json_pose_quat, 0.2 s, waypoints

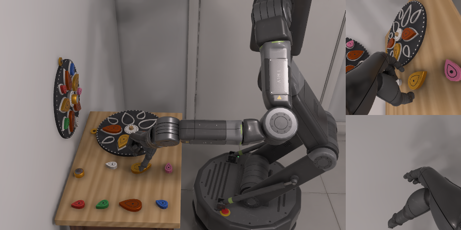R 548 -41 1312, 62 76 -19, 78 -61 11, 96, tips 15 -12 123, 21 106 124, 4 106 125, -13 107 122, -28 104 102. L 352 503 803, 33 23 -91, -57 82 0, 35, tips 15 -12 124, 15 -81 126, 6 -44 74, -10 -40 66, -21 -39 60. Base. Camera 0 1349 1685, 21 -76 -61, -96 -27 0
{"right": {"position": [0.548, -0.041, 1.312], "rotation": [0.238, -0.679, -0.369, -0.588], "gripper": 0.096, "thumb": [0.015, -0.012, 0.123], "index": [0.021, 0.106, 0.124], "middle": [0.004, 0.106, 0.125], "ring": [-0.013, 0.107, 0.122], "little": [-0.028, 0.104, 0.102]}, "left": {"position": [0.352, 0.503, 0.803], "rotation": [0.197, -0.294, 0.933, 0.061], "gripper": 0.035, "thumb": [0.015, -0.012, 0.124], "index": [0.015, -0.081, 0.126], "middle": [0.006, -0.044, 0.074], "ring": [-0.010, -0.040, 0.066], "little": [-0.021, -0.039, 0.060]}, "base": [0.000, 0.000, 0.000]}

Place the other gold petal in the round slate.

{"left": {"position": [0.352, 0.504, 0.784], "gripper": 0.029, "thumb": [0.015, -0.016, 0.124], "index": [0.015, -0.076, 0.126]}}
